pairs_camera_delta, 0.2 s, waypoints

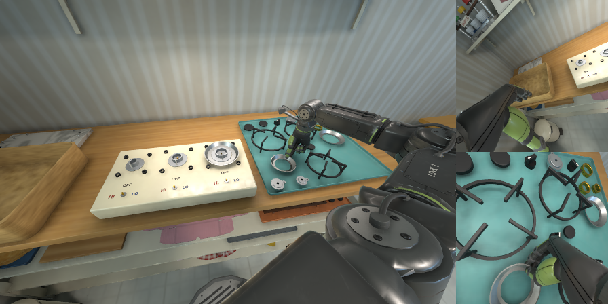R 268 18 680, -33 90 29, 54 -7 84, 0, tips 15 41 123, 23 51 124, 7 51 124, -10 41 61, -21 40 54. L -479 83 16, 0 73 68, 52 58 -62, 96, tips 15 12 123, 21 -106 124, 4 -106 125, -13 -107 122, -28 -104 102. Base. Head -32 43. Camera 1361, 0 -73 -68

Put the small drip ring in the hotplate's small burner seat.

R: position x=-12 y=-25 z=-24 rotation rx=+0.0 ry=+0.7 rz=+0.7 thumb thumb_x=+7 thumb_y=+40 thumb_z=-26 index index_x=-5 index_y=-21 index_z=-12 middle middle_x=-3 middle_y=-19 middle_z=-12 ring ring_x=+0 ring_y=+0 ring_z=-3 little little_x=+0 little_y=+0 little_z=-2 | L: position x=+1 y=+0 z=+0 | base forward=+0 left=+0 turn_left=+0.0
